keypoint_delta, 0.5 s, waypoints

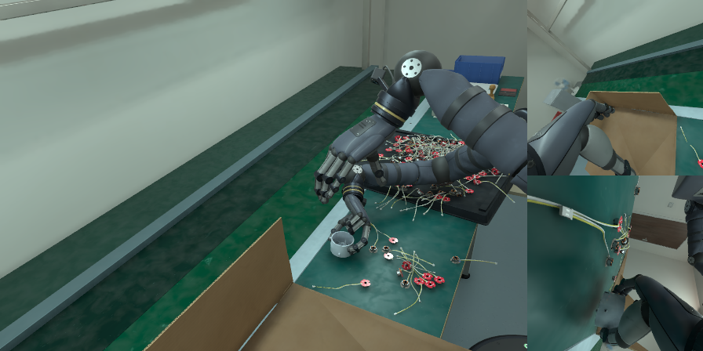R 151 725 889, -69 47 -55, 63 1 -78, 56, tips 15 10 124, 23 82 126, 6 81 125, -10 42 56, -22 42 51. L 124 389 640, 0 100 0, 98 0 20, 96, tips 15 12 123, 21 -106 124, 4 -106 125, -13 -107 122, -28 -104 102. Camera 765, -5 48 87, 100 9 0

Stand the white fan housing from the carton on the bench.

R501499499509500488491500511t501512499i500495500m500494499r500499501l501500500 L501499499500501500500500499
